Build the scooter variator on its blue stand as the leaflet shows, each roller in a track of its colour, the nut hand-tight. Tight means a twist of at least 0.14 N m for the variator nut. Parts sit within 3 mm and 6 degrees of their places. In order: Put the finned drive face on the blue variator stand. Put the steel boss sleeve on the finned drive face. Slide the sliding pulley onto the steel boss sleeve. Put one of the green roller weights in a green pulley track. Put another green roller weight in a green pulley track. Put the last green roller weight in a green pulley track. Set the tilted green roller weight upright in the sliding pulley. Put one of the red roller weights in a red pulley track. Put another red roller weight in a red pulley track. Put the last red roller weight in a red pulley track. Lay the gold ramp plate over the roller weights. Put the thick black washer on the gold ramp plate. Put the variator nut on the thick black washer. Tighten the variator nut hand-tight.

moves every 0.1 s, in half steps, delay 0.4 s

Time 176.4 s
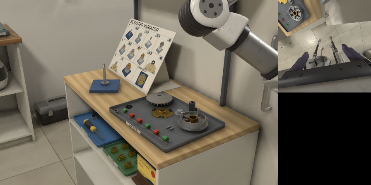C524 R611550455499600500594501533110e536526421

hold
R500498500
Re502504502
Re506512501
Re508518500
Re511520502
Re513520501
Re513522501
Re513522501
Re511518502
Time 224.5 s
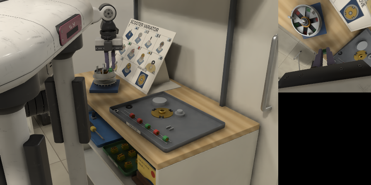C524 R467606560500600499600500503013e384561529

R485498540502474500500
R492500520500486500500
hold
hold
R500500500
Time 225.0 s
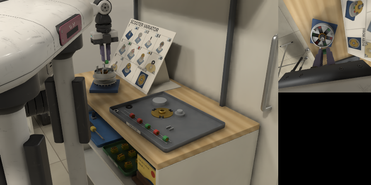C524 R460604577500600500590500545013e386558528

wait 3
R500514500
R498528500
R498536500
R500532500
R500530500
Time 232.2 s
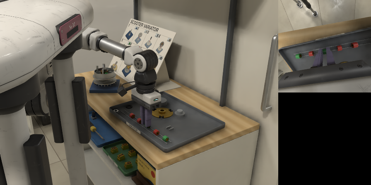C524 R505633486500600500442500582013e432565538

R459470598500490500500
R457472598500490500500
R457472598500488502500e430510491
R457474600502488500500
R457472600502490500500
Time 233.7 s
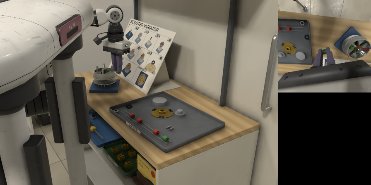C524 R474607554500600500422501563013e389563532

R463498588502490500500
R472500568502494500500
R482500545502496500500
R491500523
hold
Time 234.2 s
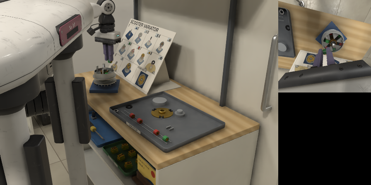C524 R463604580500600499416500554013e389563532

hold
hold
R500500500
hold
hold
R500514500
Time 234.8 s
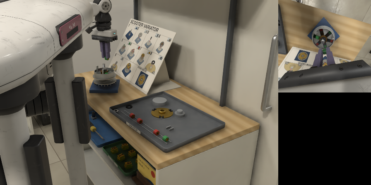C524 R460604588500600500415500552013e391564533

R500528500
R500534500
R500530500
R500528500
R500528500
R500528500
R500526500
R500522498
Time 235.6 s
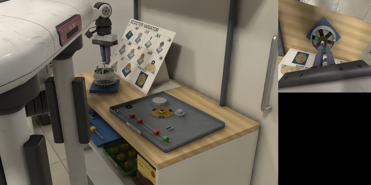C524 R460610588500600500415500552013e390567533

R500516498
R500510498
hold
hold
hold
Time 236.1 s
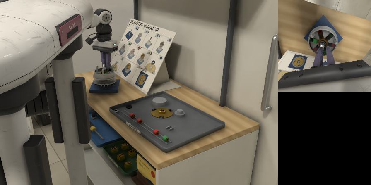C524 R460616588500600500415500552013e388570534

R498500500498498502510
R498500500498498502503
R500488500500500500500
R500466500
R504442489500502500517
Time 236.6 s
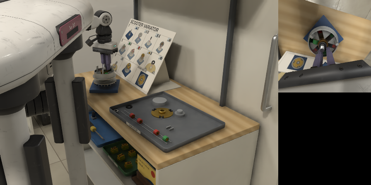C524 R460618587500600500415500552013e388571534

R514430472500506500500e510474498
R529444446500510500500e503478495
R542478421500510500500
R550504403500510502500
R551516398500508500500
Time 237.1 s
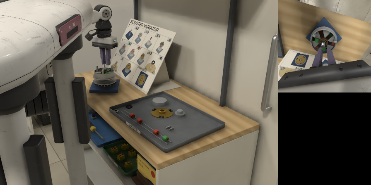C524 R460610586500600500415500552016e389567533

R551522398498508500500
R551524400498508500500
R553524400498510500500
R551524400498510498500
R549524399498510498500
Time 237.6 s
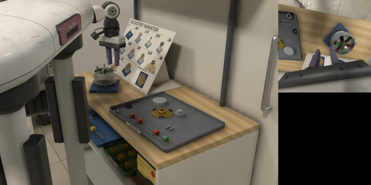C524 R471606565500600501419499559030e389564532

R551524398500510500500
R551524400500510500500e548500514
R551524400498508500500e555500514
R551524400498508500500e563500514
R551524400500510500500
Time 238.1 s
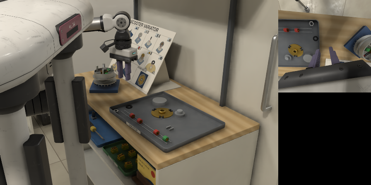C524 R484613539500600500425500566030e394563534

R551524400500510498500
R551524400500510498500
R551524400498508500500
R551524400498510500500
R551522400498510500500
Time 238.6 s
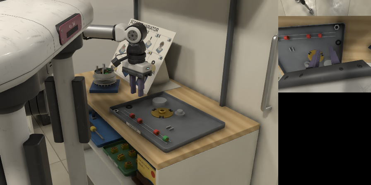C524 R498619513499600501431499572030e410562537

R549524401500510498500e601504485
R550522403500508498500e602506479
R546522405500508500500e599506474
R539518419500508500500
R529514440
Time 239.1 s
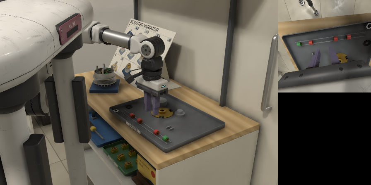C524 R511625488499600500437499578030e433561537

R519506467498504498500
R507502486
hold
hold
hold
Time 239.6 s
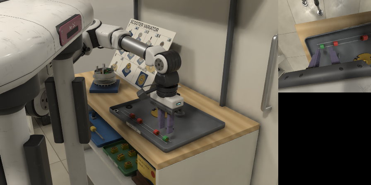C524 R521630468499600500442499581030e456562530

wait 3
R502512502
R505524503
R502528502
R502524500
R500514500
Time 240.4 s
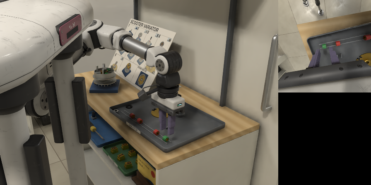C524 R522630467500600500443500582030e457562530

hold
hold
R500500500502500500477
hold
hold
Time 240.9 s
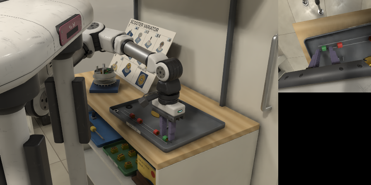C524 R522635467500600499443500582030e458564530

hold
hold
hold
hold
hold
hold
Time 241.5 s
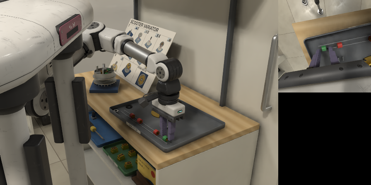C524 R522635467500600500443500582020e459564530

hold
R498478502500502500500
R495458507500504500500
R481446533500508500500
R462450560500512500500
R451460581498514500500
R447472590500514500500
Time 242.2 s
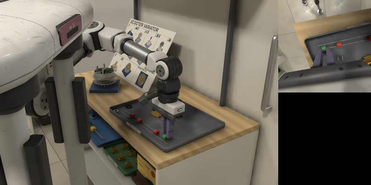C524 R522633468500600500443500582013e458564530

R445478592500514502500
R444478595500514502500
R443478593500514502500
R443480593502514500500e406522509
R443480593502514500500
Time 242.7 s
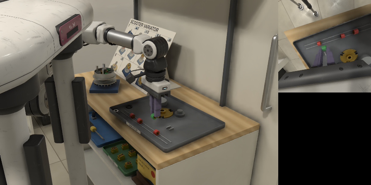C524 R511622485501600500453500588013e439561535

R446480594500514500500
R446478594500514502500
R445478592502514502500
R443478593502514500500
R443478593500514500500e434496480
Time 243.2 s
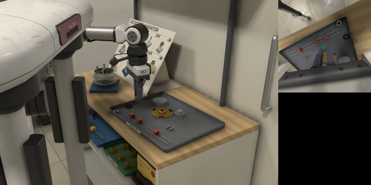C524 R497617509500600500464500593013e414566539

R445478592500514500500e439480475
R445478592502514502500e450484479
R446478594502512500500e460500485
R444480595500512500500e466500485
R443480593500512500500e471478480
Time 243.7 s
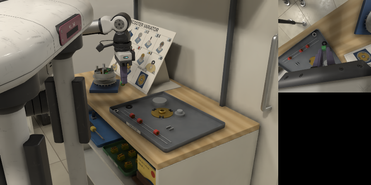C524 R482611533500600499476501597013e395568536

R445480592502514502500e478478483
R446484594502516502500e483492489
R444492595502516500500
R445496590502516500500
R451498583502512500500
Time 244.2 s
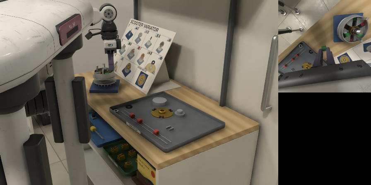C524 R468605557500600499487501599013e384565531

R463498564500508502500
R475500543500506502500
R488500521
hold
hold
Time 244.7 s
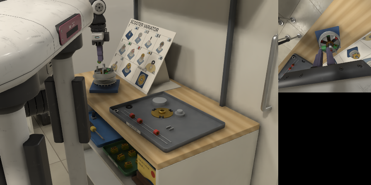C524 R454604579500600500500500600013e382566529

hold
hold
hold
hold
R500514500
R502528500500498500500
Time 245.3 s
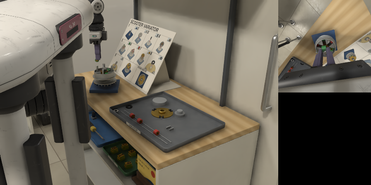C524 R452604583499600500502500600013e383566530

R500534500
R500532498500498500500
R500530498
R502528500
R500526502
R500526500
R500522500
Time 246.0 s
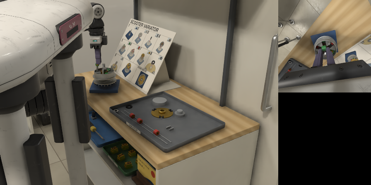C524 R452610583499600500501500600013e381569530

R502516500
R502508500
hold
hold
hold
